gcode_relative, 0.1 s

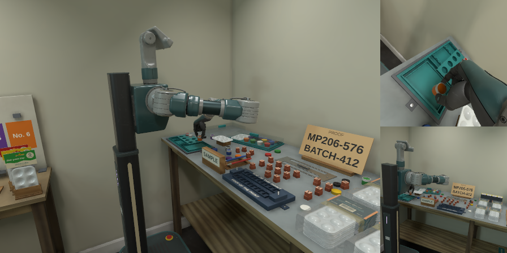R 354 87 80, -1 -1 -100, -28 96 -1, 12, tips 15 28 124, 15 66 125, 6 44 67, -10 41 60, -21 40 54. Base. Camera -270 -1091 488, 42 87 -25, 90 -44 -4

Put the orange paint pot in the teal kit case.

G91 G1 X6.7 Y20.2 Z-1.1 A-0.1 B-0.1 C-3.3 S0.0
